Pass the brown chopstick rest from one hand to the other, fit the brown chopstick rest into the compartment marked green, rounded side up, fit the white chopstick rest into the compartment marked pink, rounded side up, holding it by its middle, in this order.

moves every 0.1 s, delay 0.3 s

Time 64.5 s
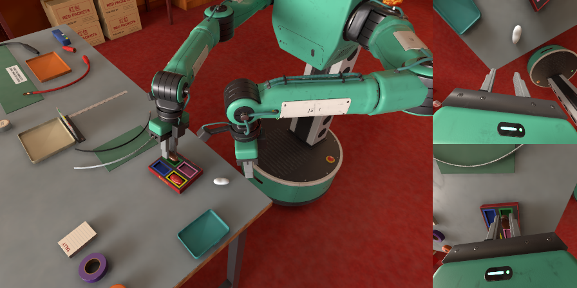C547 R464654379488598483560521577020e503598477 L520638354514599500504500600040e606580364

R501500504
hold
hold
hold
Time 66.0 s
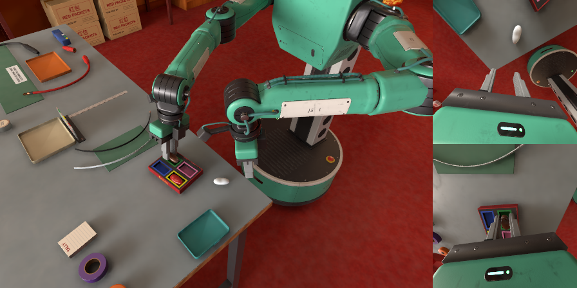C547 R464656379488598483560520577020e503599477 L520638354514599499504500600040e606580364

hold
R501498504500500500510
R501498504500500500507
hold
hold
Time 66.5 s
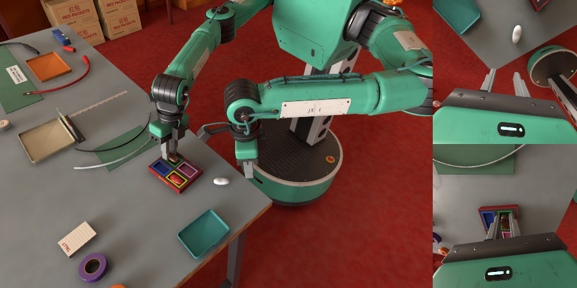C547 R464656380488598484560520577026e504599476 L520638354514599499504500600040e606580364

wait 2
R500488505 L500498501500500500497
R498478508 L499499502500500499500
R492474516501500499500 L491505504500500495500
R485475526502500499500 L482511506500500489500e457502512
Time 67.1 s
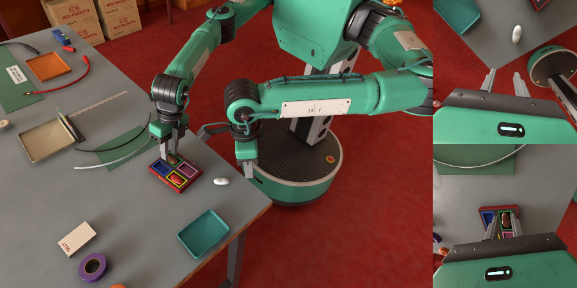C547 R464655380488598484560520577027e503598477 L520638354514599500504500600039e606580364

R477479533503500498500 L473516508499500484500
R474481538503500497500 L469519509499500482500
R475482539503500497500 L474522509500501485500
R475482538503500498500 L482522507500501489500
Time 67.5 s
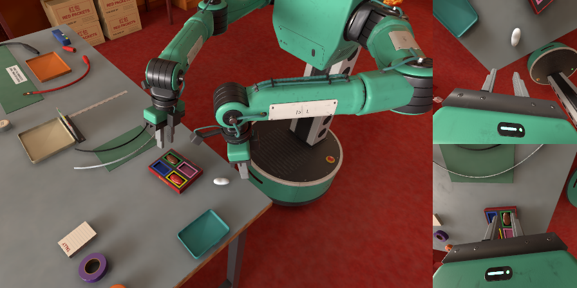C547 R459645387489598486560518578027e490592487 L515642355525597499504500600037e590581369

R476481536504500498500 L491519504499500494500
R477483534504500497500 L497515502
R481486529 L501508501
R485488524502500499500 L501502501
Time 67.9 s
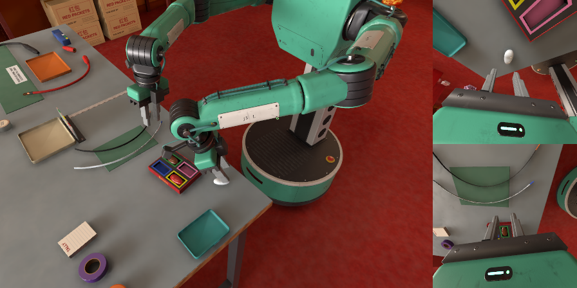C547 R448637403492599490561512578027e478588500 L504651359545589499504499600037e570589379

R488491519502500499500 L500499501500500500500
R492494513
R497497507
R500498503
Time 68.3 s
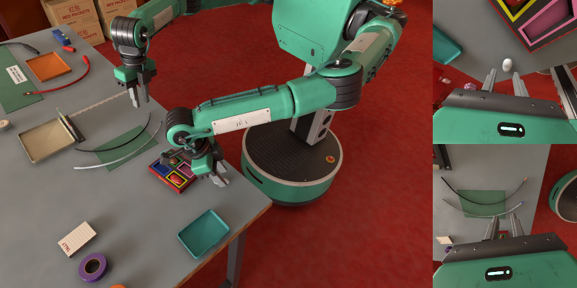C547 R440632415495600494561508579027e474586507 L504655359545589498504500600037e570590380

hold
hold
hold
hold
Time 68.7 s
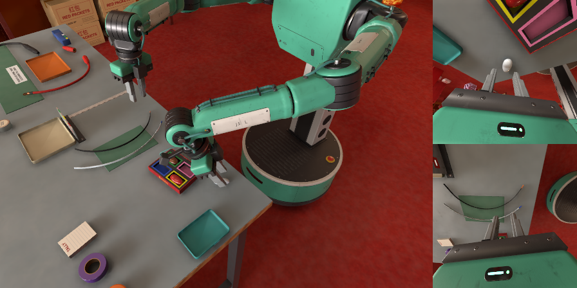C547 R438631418496600494561507579027e473585508 L504655359545589498504500600037e570590380

hold
R501499501
R500500499
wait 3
L501504502
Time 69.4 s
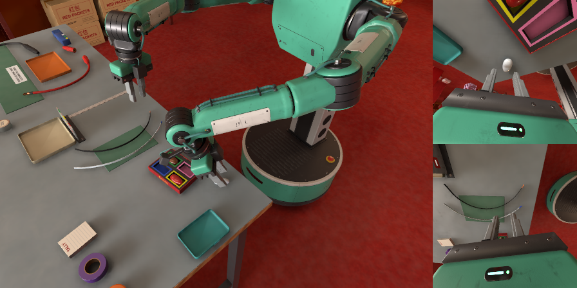C547 R438631417496600495561507579027e473586507 L504655359545589498504500600037e570590380

L501510503500499500500
L501511503
R501499501 L501508502499499500500
L501504502499499500500
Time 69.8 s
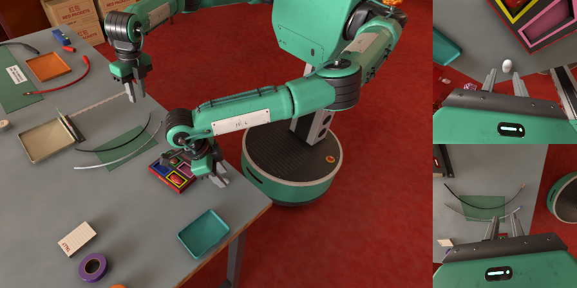C547 R438631417496600494561507579027e473586507 L504657359545589499503500600037e570592380

L502503502500499500500
hold
hold
hold
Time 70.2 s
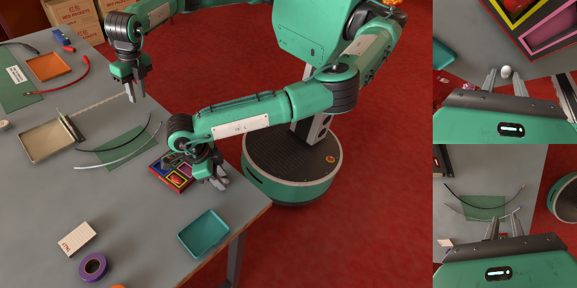C547 R438631417496600494561507579027e473585507 L504660359545589499502500600038e570593380

hold
hold
L501501501500500500462
Le495500504
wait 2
L501496503
L501486503
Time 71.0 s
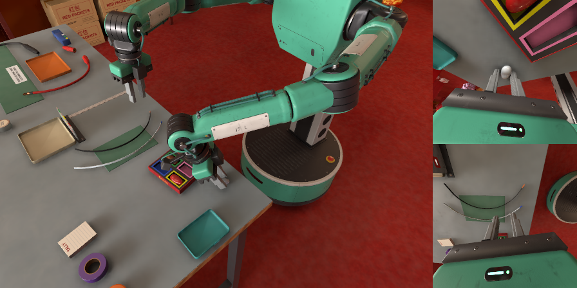C547 R438631417496600495561507579027e474586507 L504660359545589498502501600020e569592380

L499475501501501501500
L496469502501504502500
L489475504501510504500
L479488506502517506500
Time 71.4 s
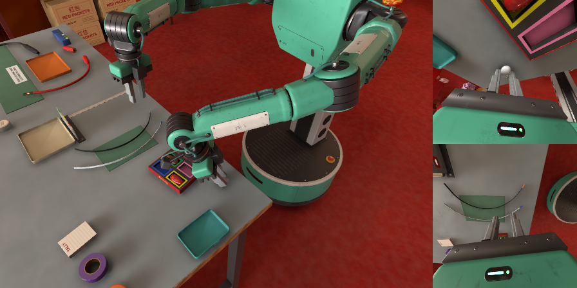C547 R438631417496600495561507579027e474586507 L504656359545589499502500600020e570590380

L472498508503522508500e488498511
L471500508503523510500e489499508
L472499508502523510500e491500507
L474499508502522510500e492503505
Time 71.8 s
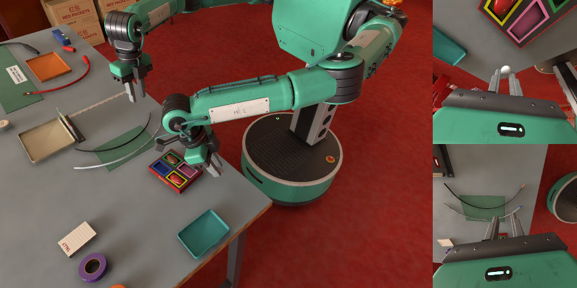C547 R438631417496600494561507579027e474586507 L497648361538592494521498598020e568586382

L476499507502519509500e492504505
L480501505502515507500e493505506
L486504504501511505500e493506505
L493507503501506503500e495505504
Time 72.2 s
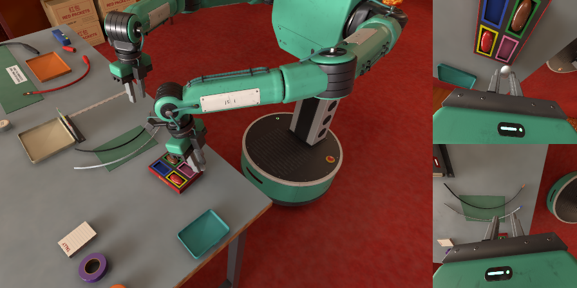C547 R438631417496600494561507579027e473585507 L485648365522597488553499585020e566586384

L498507503500502501500e497507503
L500503502500501501500e495506502
hold
L501499500500500500500
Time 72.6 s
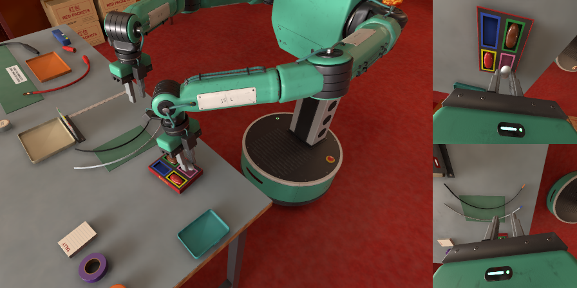C547 R438631417496600495561507579027e473585507 L479651366514598487564501577020e565587384

L501499501
hold
hold
hold
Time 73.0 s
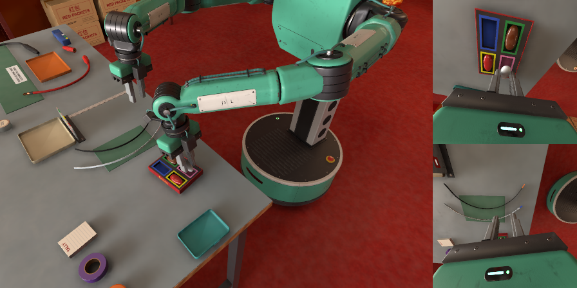C547 R438631417496600494561507579027e473586507 L479652366514598487565501576020e565588384

hold
hold
L502499500
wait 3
L500503502
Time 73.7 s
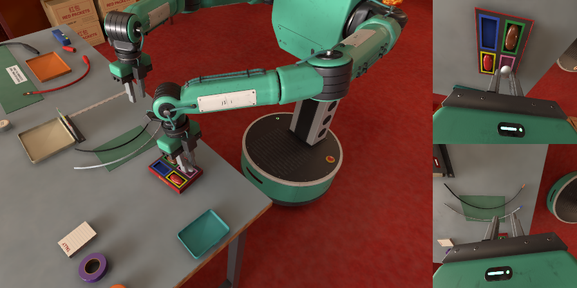C547 R438631417496600494561507579027e473586507 L479652366514598487565501576020e565588384

L500508502500499500500
L501508501
L501504500
L501501500
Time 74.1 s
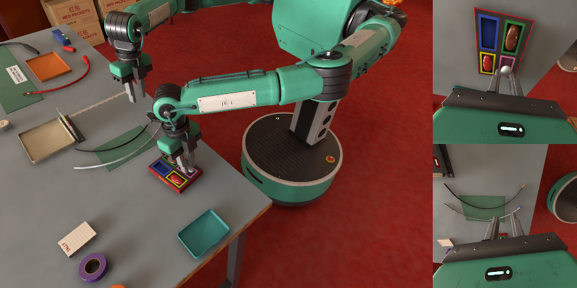C547 R438631417496600494561507579027e473586507 L479654366514598487564501577020e565589384

hold
hold
hold
hold
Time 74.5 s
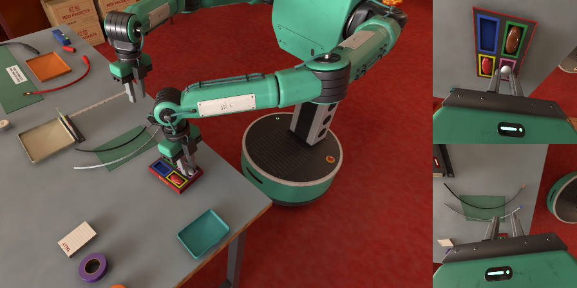C547 R438631417496600494561507579027e473586507 L479655366514598487564501577020e564590384

L502499501500500500510
L502499501500500500509
L501499501
hold
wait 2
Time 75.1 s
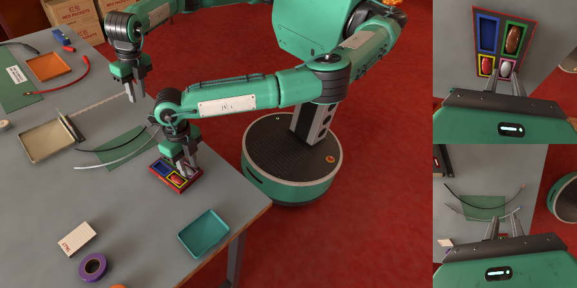C547 R438631417496600494561507579027e473586507 L479655366514598488564501577029e565590384

L501487501
L503475501
L509467499
L516464496e510480494
L523464493
L528468492
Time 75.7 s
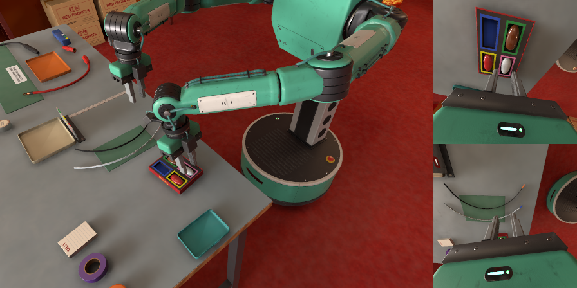C547 R438631417496600494561507579027e473586507 L480649366514598487564501577029e567586383

L527473492
L522478494500500499500
L516483496
L511488498
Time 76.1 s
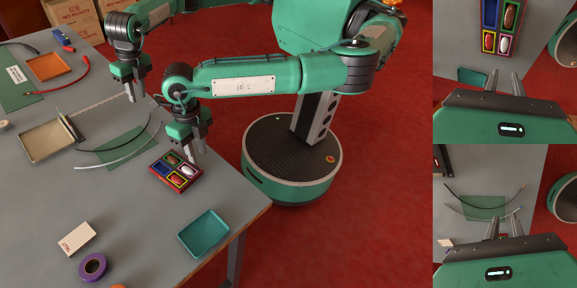C547 R438631417496600494561507579027e474586507 L490634362514598487564501577029e578577376

L506493499
L502497501
hold
hold
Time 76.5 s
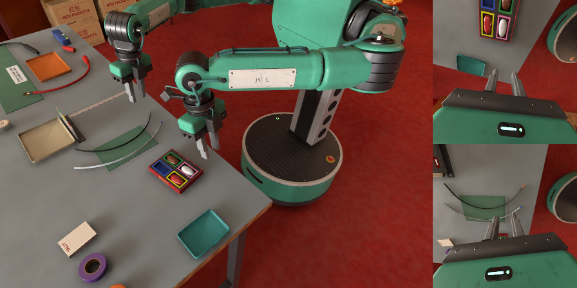C547 R438631417496600495561507579027e474586507 L496628360514598487564501577029e582575374

hold
hold
hold
hold
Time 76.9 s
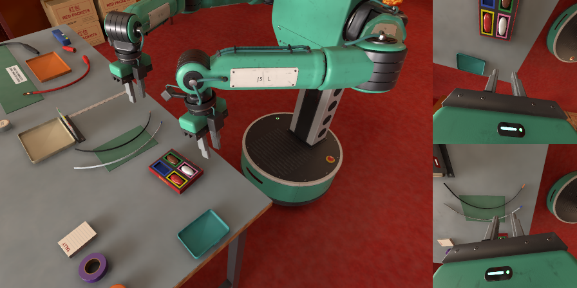C547 R438631417496600495561507579027e474586507 L496628360514598487564500577029e582575374

hold
hold
hold
hold
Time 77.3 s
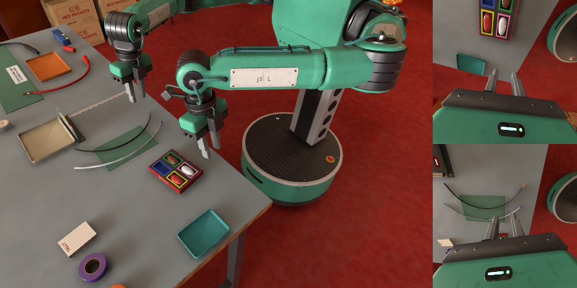C547 R438631417496600495561507579027e474586507 L496628360515598487564500577029e582575374

hold
hold
hold
hold
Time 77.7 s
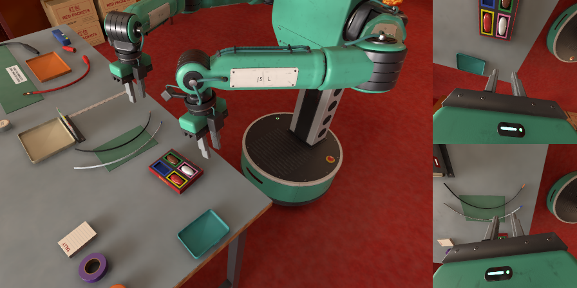C547 R438631417496600495561507579027e474586507 L496628360515598487564500577029e582575374

done
